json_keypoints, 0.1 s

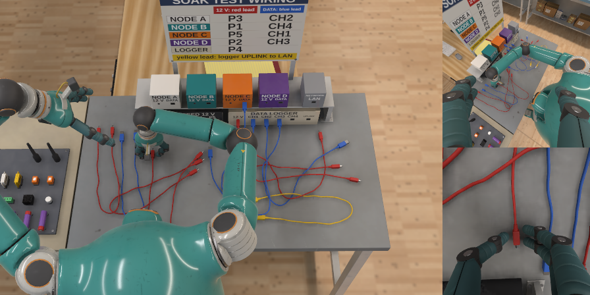R 489 -56 878, 6 3 -100, 14 99 4, 22, tips 0 -21 145, 12 18 147, -12 19 147. L 295 29 1414, 19 -60 -78, -95 -30 0, 126, tips 0 75 145, 12 -74 147, -12 -74 147. Base. Camera -428 -143 2433, 50 -8 -86, -19 -98 -2
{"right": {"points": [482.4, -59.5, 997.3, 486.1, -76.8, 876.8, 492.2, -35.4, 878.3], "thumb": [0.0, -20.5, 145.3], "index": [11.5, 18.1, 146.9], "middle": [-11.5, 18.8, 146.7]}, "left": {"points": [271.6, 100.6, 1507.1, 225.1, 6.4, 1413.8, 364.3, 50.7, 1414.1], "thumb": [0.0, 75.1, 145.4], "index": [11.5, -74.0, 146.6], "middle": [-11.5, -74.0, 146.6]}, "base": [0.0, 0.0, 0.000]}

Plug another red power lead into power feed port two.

{"right": {"points": [482.4, -59.3, 994.3, 486.8, -71.8, 873.9, 491.6, -38.9, 875.3], "thumb": [0.0, -16.1, 145.8], "index": [11.5, 12.5, 146.9], "middle": [-11.5, 13.8, 146.7]}, "left": {"points": [271.6, 100.7, 1507.4, 225.1, 6.5, 1414.1, 364.3, 50.8, 1414.4]}, "base": [0.0, 0.1, 0.000]}
